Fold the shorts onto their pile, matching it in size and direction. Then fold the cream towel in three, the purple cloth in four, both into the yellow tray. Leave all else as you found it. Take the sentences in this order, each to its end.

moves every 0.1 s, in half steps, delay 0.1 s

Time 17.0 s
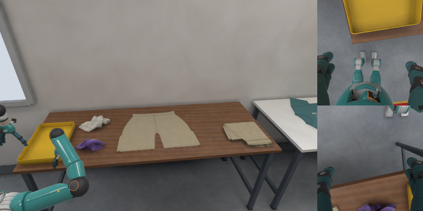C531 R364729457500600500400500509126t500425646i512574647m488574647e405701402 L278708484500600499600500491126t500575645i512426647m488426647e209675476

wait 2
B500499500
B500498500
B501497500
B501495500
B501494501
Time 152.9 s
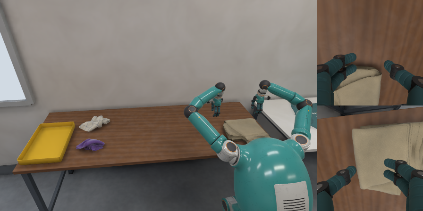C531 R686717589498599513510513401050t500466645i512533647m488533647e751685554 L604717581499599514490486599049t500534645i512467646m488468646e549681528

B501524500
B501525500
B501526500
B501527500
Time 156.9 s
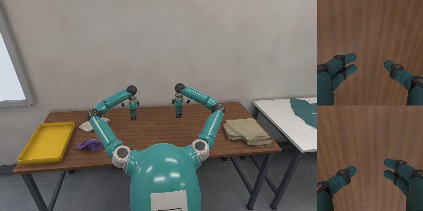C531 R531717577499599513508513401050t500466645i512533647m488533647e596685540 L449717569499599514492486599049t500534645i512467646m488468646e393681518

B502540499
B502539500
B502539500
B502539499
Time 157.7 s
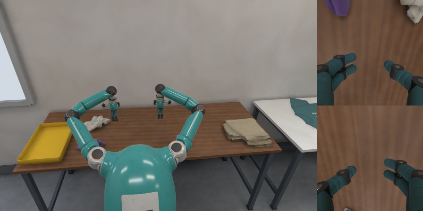C531 R497717574499599513508513401050t500466645i512533647m488533647e562685537 L415717567499599514492486599049t500534645i512467646m488468646e359681515

B502537499
B502536500
B501535500
B501534499
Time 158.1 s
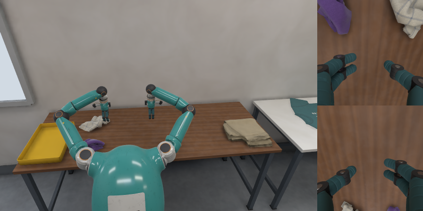C531 R481716573499599513508513401050t500466645i512533647m488533647e546685536 L399717566499599514492486599049t500534645i512467646m488468646e343681515

B501533499
B502533500
B502532500
B501532499
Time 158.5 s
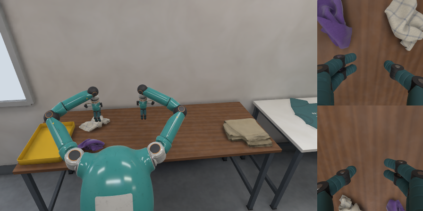C531 R466716572499599513508513401050t500466645i512533647m488533647e531685535 L384717565499599514492486599049t500534645i512467646m488468646e328681514

B501531499
B501530500
B501529500
B501528500
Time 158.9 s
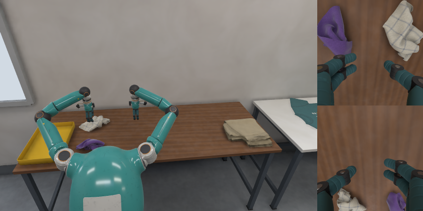C531 R453716571499599513508514401050t500466645i512533647m488533647e518685534 L371717564499599514492486599049t500534645i512467646m488468646e315681513

B502527500
B502526499
B501525499
B501524500
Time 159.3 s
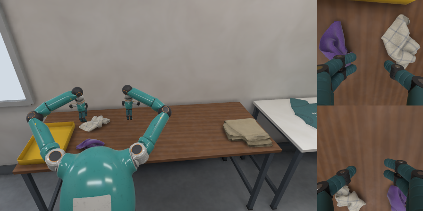C531 R441716570499599513507513401050t500466645i512533647m488533647e506685533 L359717564499599514492486599049t500534645i512467646m488468646e303681513

R501500499 B501523500
B501522500
B501521500
B501520500
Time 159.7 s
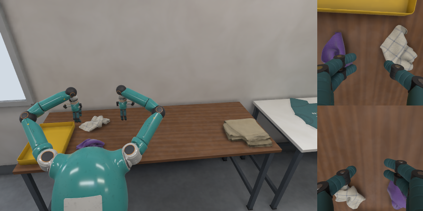C531 R431717570499599513507513401050t500466645i512533647m488533647e496685533 L349717563499599514493486599049t500534645i512467646m488468646e293681512

B501518499
B500517499
B500517500
B501516500
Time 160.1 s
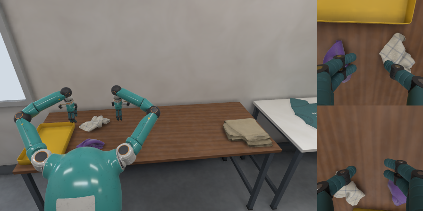C531 R423717569499599513507513401050t500466645i512533647m488533647e488685532 L341717563499599514493486599049t500534645i512467646m488468646e285681512

B501514500
B501513500
B500512500
B500510500
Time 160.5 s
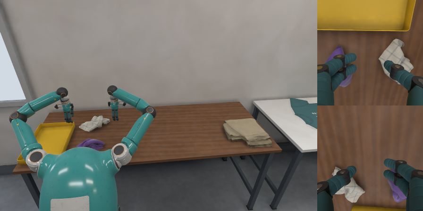C531 R417717569499599513507513401050t500466645i512533647m488533647e482685532 L335717563499599514493486599049t500534645i512467646m488468646e278681511

B500509500
B501508500
B501507500
B500506500
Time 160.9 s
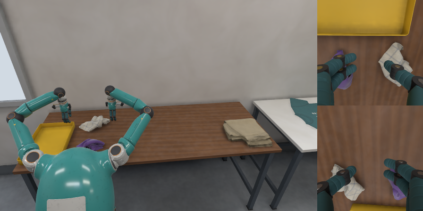C531 R413717568499599513507513401050t500466645i512533647m488533647e477685531 L331717562499599514493486599049t500534645i512467646m488468646e274681511

B500505500
B500503500
B500502500
hold
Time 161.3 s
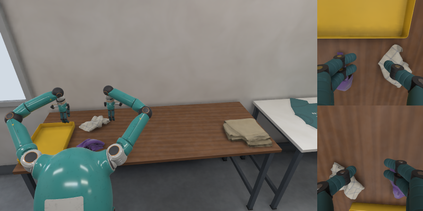C531 R410717568499599513507513401050t500466645i512533647m488533647e475685531 L328717562499599514493486599049t500534645i512467646m488468646e272681511

hold
hold
hold
B504501500
B515503500
